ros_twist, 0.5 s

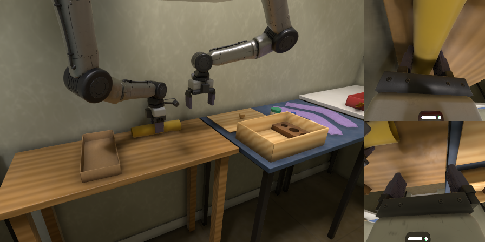R 237 -190 895, 0 0 -100, -3 -100 0, 94. L 317 -20 780, 0 0 -100, -100 3 0, 44. Base. Camera -525 254 1203, 83 -39 -41, -43 -91 0

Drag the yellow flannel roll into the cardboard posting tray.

right_twist: {linear: {x: 0.000, y: 0.000, z: 0.000}, angular: {x: 0.00, y: 0.00, z: 0.00}}
right_gripper: {position: 0.094}
left_twist: {linear: {x: -0.006, y: 0.004, z: 0.054}, angular: {x: 0.00, y: 0.00, z: 0.01}}
left_gripper: {position: 0.041}
cmd_vel: {linear: {x: 0.000, y: 0.000}, angular: {z: 0.000}}
